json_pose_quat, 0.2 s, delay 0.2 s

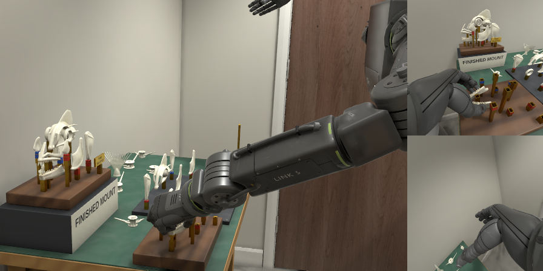R 426 -404 498, 72 45 -53, 47 -88 -11, 81, tips 13 -10 103, 18 89 104, 3 90 105, -11 90 102, -24 88 86. L 502 330 65, 6 -62 -78, -100 -8 -1, 29, tips 13 -18 104, 20 -60 106, 5 -58 105, -8 -35 50, -18 -34 45. Base. Camera 306 1133 424, 17 -96 -22, -98 -19 3
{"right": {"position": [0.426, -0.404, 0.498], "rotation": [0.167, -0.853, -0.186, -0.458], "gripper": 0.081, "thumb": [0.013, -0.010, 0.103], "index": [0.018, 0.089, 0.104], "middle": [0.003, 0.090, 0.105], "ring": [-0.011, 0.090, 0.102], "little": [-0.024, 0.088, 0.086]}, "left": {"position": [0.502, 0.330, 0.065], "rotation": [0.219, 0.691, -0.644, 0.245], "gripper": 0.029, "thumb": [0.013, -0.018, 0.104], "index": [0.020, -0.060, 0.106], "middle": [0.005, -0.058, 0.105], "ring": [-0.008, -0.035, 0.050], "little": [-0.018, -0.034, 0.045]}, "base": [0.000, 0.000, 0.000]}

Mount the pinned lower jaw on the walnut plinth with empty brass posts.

{"right": {"rotation": [0.166, -0.853, -0.186, -0.458]}, "left": {"position": [0.502, 0.330, 0.057], "gripper": 0.014, "thumb": [0.013, -0.024, 0.103], "index": [0.020, -0.056, 0.105], "middle": [0.005, -0.057, 0.104]}}
